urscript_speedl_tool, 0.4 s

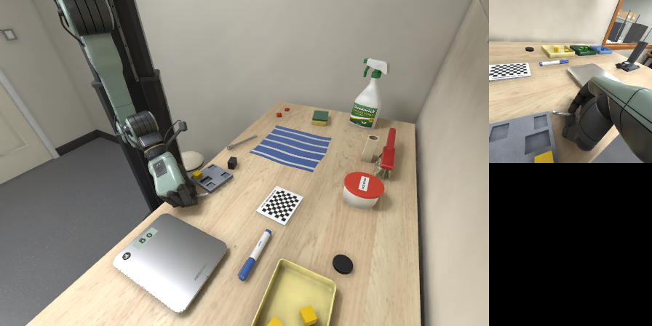R -170 487 467, 40 91 8, 19 0 -98, 0, tips 22 42 128, 25 64 130, 8 52 80, -13 49 71. Camera 491, -3 61 79, 100 5 0

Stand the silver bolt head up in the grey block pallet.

speedl(in_tool([0.049, -0.007, -0.074, -0.07, -0.43, -0.11]), a=5)
rq_move(255)
set_thumb([0.001, -0.012, 0.004])
set_index([-0.003, 0.013, 0.009])
set_middle([0.000, 0.003, -0.005])
set_ring([0.000, 0.003, -0.009])
